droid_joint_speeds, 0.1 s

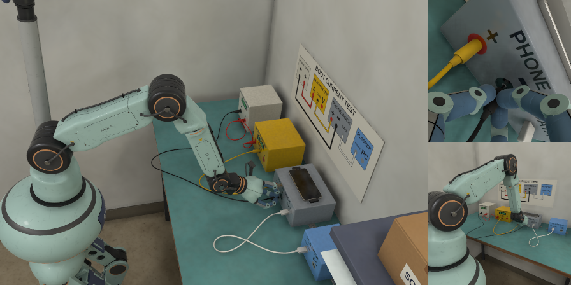R joints 8 52 102 -11 -40 65, 673 -75 48, 85 -1 -53, 25 -87 42, 5, tips 0 -13 146, 5 3 141, -11 6 146. Torso joints 291. Base. Camera 220 -968 1119, 19 74 -65, 97 -23 2

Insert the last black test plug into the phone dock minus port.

[-0.01, 0.02, -0.05, 0.01, 0.03, 0.00, 1.00, 0.000, 0.000, 0.000, 0.000, 0.000, 0.000, 0.000, 0.000, 0.000, 0.000, 0.000, 0.000, 0.00]
